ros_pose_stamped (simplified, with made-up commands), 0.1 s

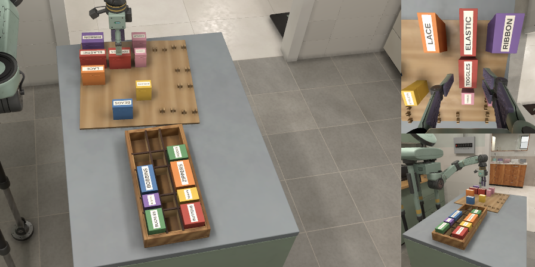R 592 225 984, 0 0 -100, 9 100 0, 61. Base. Camera 462 -1129 2136, 21 61 -76, 97 -23 8
pose: {position: {x: 0.5924, y: 0.2249, z: 0.9837}, orientation: {x: 0.046, y: 0.999, z: 0.000, w: 0.001}}
gripper: {position: 0.0610}
base: {forward: 0.0000, left: 0.0000, turn_left: 0.000}

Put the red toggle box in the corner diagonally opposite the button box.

pose: {position: {x: 0.5929, y: 0.2249, z: 0.9782}, orientation: {x: 0.046, y: 0.999, z: 0.000, w: 0.001}}
gripper: {position: 0.0580}
base: {forward: 0.0000, left: 0.0001, turn_left: 0.000}
